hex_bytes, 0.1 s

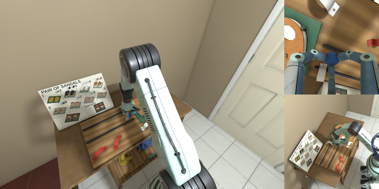R -94 664 542, 0 100 -1, -90 0 -44, 34, tips 0 -25 132, 22 13 132, -21 12 132. Base. Camera 737, 0 65 76, 100 0 0

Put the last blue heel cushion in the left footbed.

8046D68027F7800781DE0800800800800800800800800800800800800
